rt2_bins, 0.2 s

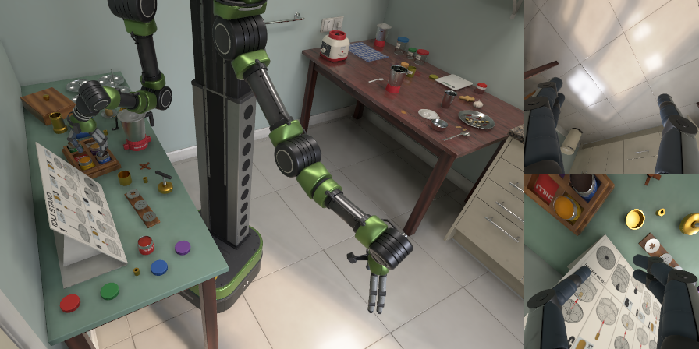R 373 -220 203, 0 0 -100, -51 86 0, 59, tips 0 -39 145, 12 37 147, -12 37 147. L 230 821 126, 5 13 -99, -89 -44 -11, 126, tips 0 75 145, 12 -74 147, -12 -74 147. Base. Camera 897 822 1012, -65 -39 -66, -56 83 6

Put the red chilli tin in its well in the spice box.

0 128 128 128 128 128 128 136 128 128 128 128 128 128 128 128 128 128 128 128 128 128 128 0 128 128 128 128 128 128 128 128 128 136 155 153
